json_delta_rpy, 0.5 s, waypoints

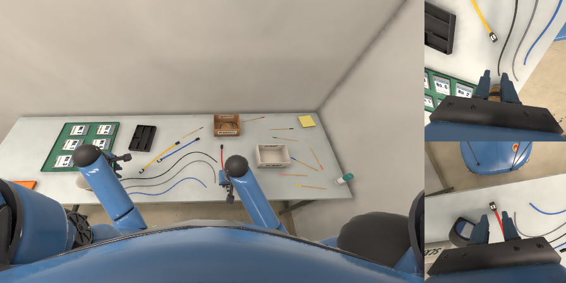R 323 -65 862, 5 3 -100, -6 100 3, 30. L 355 415 891, 12 8 -99, -98 -15 -13, 25. Base. Camera 97 1 1596, 51 1 -86, 2 -100 0

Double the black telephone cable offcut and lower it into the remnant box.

{"right": {"position": {"x": 37.6, "y": 14.3, "z": 28.3}, "rotation": {"roll": 5.8, "pitch": 0.0, "yaw": -38.2}, "grip": 0.29}, "left": {"position": {"x": 0.2, "y": 0.1, "z": -0.4}, "rotation": {"roll": -0.3, "pitch": 0.2, "yaw": -0.1}}}
